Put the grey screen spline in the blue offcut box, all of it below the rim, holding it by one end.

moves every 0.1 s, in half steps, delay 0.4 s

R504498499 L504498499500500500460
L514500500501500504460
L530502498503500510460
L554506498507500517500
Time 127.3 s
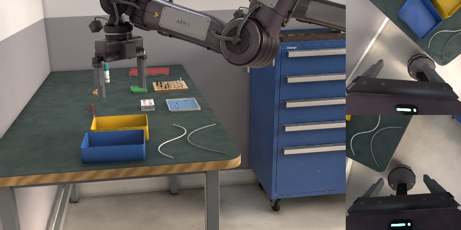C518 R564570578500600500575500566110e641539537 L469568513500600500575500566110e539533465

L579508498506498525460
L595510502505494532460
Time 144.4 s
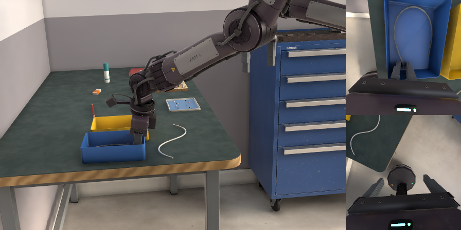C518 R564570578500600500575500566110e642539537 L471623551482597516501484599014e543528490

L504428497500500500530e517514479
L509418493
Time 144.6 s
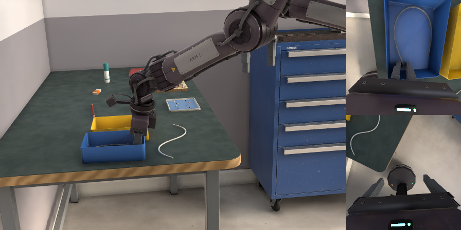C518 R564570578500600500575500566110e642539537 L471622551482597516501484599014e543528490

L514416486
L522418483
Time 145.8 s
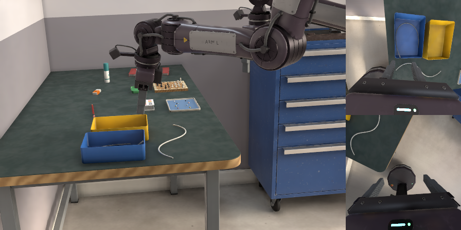C518 R564570578500600500575500566110e641539537 L476589545482597516501484599044e555536477

L494544499486496504500
L491548497484496502500
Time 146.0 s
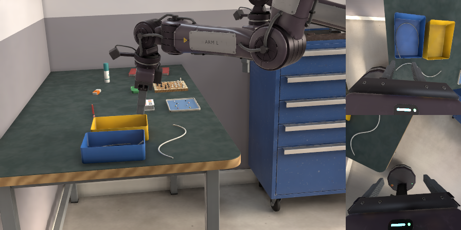C518 R564570578500600500575500566110e641539537 L476589545482597516501484599044e555536477

L491548497484496502469
L491548497484494504500
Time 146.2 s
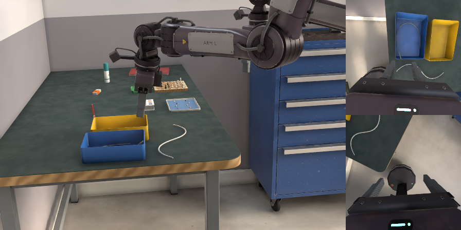C518 R564570578500600500575500566110e641539537 L476592545482598512500487599044e553536477

L493546497484496504500
L493538497488498502500
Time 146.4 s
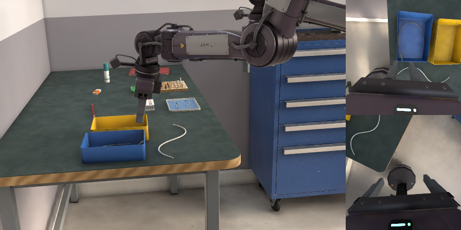C518 R564570578500600500575500566110e641539537 L475598545480598506498493600023e550535478

L495530497494498501500
L498526498
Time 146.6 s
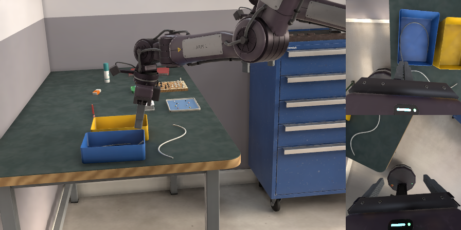C518 R564570578500600500575500566110e641539537 L473604545479598500497500600000e547533480

L496526501
L496524501
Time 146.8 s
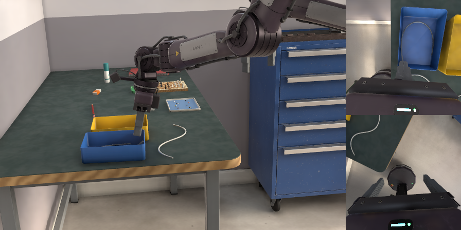C518 R564570578500600500575500566110e641539537 L472609545478597493495506600000e544531483

L496522499
L496522499
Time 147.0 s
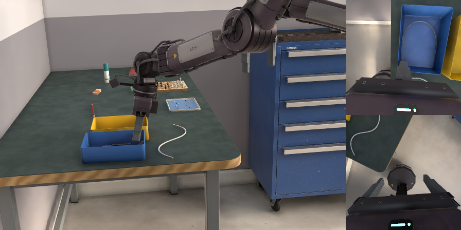C518 R564570578500600500575500566110e641539537 L471613545478597492494507600000e542530486

L496518499
L500508498
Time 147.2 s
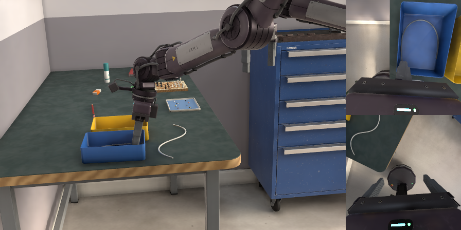C518 R564570578500600500575500566110e642539537 L471616545478597492494507600000e541528488

hold
hold
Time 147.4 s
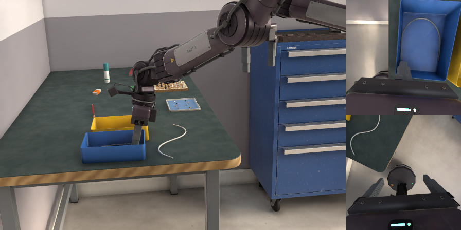C518 R564570578500600500575500566110e642539537 L470619545478597492494507600000e539527490

hold
hold
